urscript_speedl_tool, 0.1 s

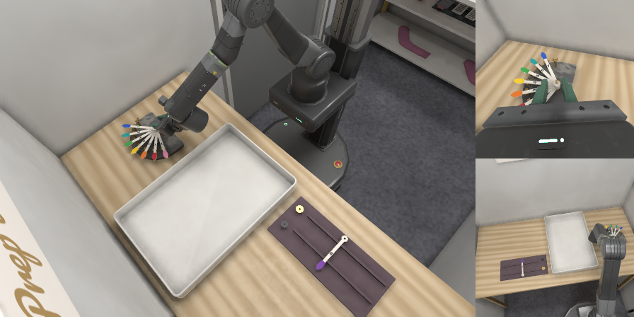R -358 924 681, -73 56 38, 45 -2 89, 28. Base. Camera 1864, -6 87 49, 100 7 0

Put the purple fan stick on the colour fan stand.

speedl(in_tool([-0.118, -0.034, -0.200, 0.33, -0.05, -0.38]), a=5)
rq_move(191)
set_base([0.000, 0.000, 0.00])
